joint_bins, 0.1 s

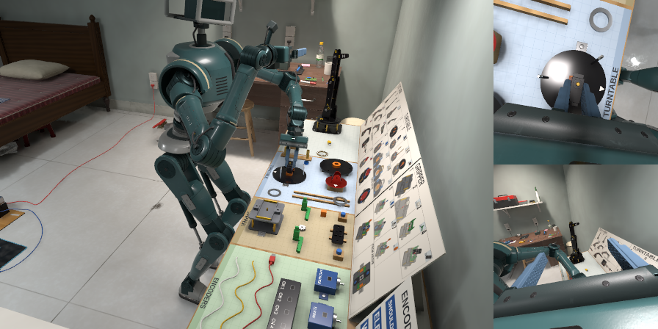R joints 55 48 -11 126 -72 58 -10, 381 -108 1293, 29 95 -7, 95 -28 9, 110. L joints 68 24 -91 98 -104 57 -18, 415 -34 825, 0 -44 -90, -100 0 0, 19. Torso joints 394. Base. Camera 602 -1325 1547, -24 84 -49, 96 29 2

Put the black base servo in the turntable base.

128 128 128 128 128 128 128 255 128 128 128 128 128 128 128 24 128 128 128 128
